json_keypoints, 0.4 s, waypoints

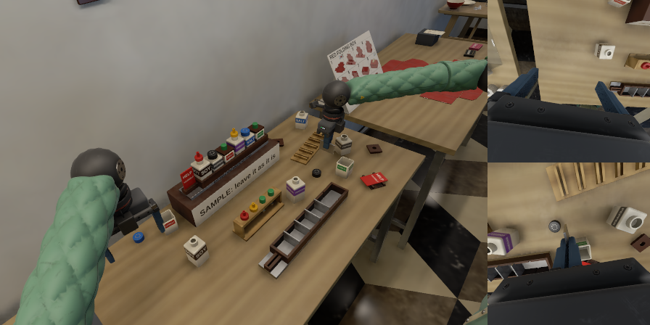R 770 -215 126, 5 1 -100, 22 -98 0, 3. L 711 511 266, 0 0 -100, 0 -100 0, 110. Camera 216 522 807, 64 -42 -64, -60 -79 -9
{"right": {"points": [764.0, -215.7, 245.9, 767.9, -203.4, 126.0, 772.8, -225.9, 126.1]}, "left": {"points": [710.9, 510.8, 386.4, 710.6, 445.7, 266.4, 710.6, 575.7, 266.3]}}

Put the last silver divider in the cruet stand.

{"right": {"points": [641.4, -103.7, 233.9, 649.7, -91.7, 114.4, 653.1, -111.4, 114.3]}, "left": {"points": [710.9, 511.0, 386.0, 710.8, 446.0, 266.0, 710.7, 576.0, 266.0]}}
